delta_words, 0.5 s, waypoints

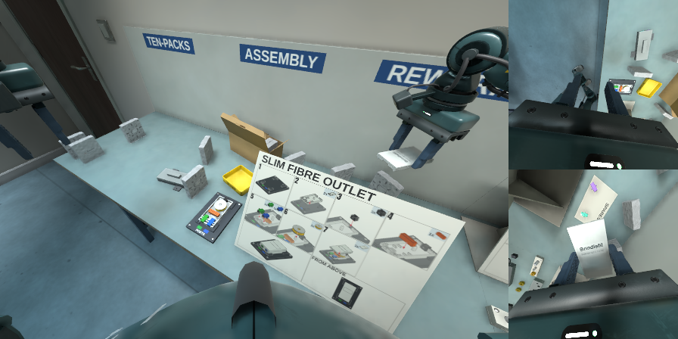R 358 273 345, 0 100 0, -26 0 96, 55. L -382 198 279, 1 100 1, 64 -1 77, 45. Base. Head 0 43. Camera 523, 0 68 73, 100 0 0

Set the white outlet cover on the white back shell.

R left 172 up 37 away 5 cw 36 close 3 L right 0 B500500500
